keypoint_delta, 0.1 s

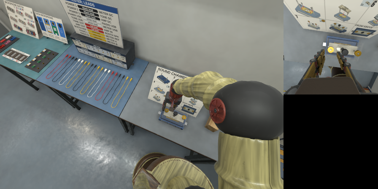R 186 822 335, -1 100 -1, 97 1 -23, 46. Base. Camera 986, 0 88 47, 100 0 0

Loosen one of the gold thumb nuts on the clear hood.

R504503502501501502501500502 B500500500
